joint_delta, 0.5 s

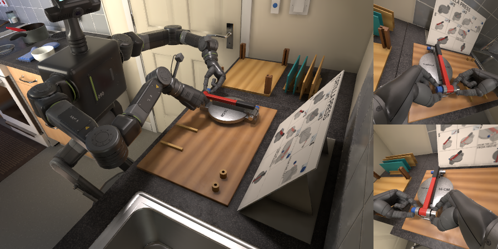R joints 87 21 -79 113 52 -70 126, 453 111 82, -5 72 -69, 95 -18 -26, 3, tips 15 35 124, 16 61 125, 6 45 63, -11 43 56, -22 42 51. L joints 68 70 -62 109 110 -47 48, 465 187 80, -22 -82 -53, -96 10 26, 5, tips 15 -32 125, 15 -60 126, 7 -44 68, -10 -42 60, -22 -40 55. Torso joints 253. Base. Camera 784 -688 657, -35 69 -63, 92 38 -9

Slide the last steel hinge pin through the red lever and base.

R500498500499499500500505t500496500i500503500m500500500r501499500l501499500 L501499500502497501504504t500503500i500496500m500500499r500500500l500500500 B500500500
